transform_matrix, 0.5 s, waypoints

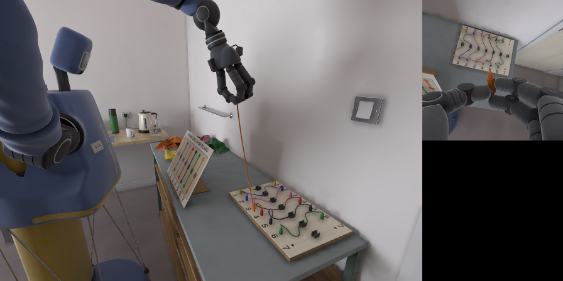R 696 -258 496, 38 -1 -92, 38 -91 16, 1, tips 0 -15 158, 15 12 160, -15 4 159. Base. Camera 519 -889 566, 13 95 -29, 99 -14 -1
matrix: 0.842 0.380 0.384 0.696 0.414 -0.910 -0.007 -0.258 0.347 0.165 -0.923 0.496; gripper: 0.001; thumb: 0.000 -0.015 0.158; index: 0.015 0.012 0.160; middle: -0.015 0.004 0.159
base: 0.000 0.000 0.000

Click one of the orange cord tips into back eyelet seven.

matrix: 0.898 0.249 0.362 0.680 0.302 -0.948 -0.099 -0.389 0.319 0.198 -0.927 0.488; gripper: 0.000; thumb: 0.000 -0.014 0.157; index: 0.015 0.009 0.159
